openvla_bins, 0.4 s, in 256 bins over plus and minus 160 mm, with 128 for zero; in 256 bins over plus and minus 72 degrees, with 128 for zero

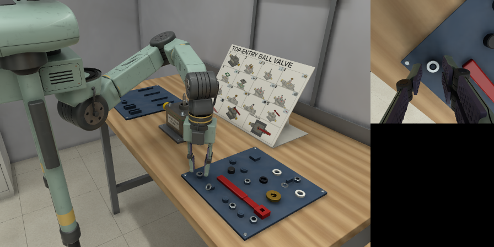R 41 123 842, 1 89 46, 98 8 -16, 30. Base. Camera 534, 0 -89 -46

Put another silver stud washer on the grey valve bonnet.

128 135 132 128 128 128 63 128 128 128
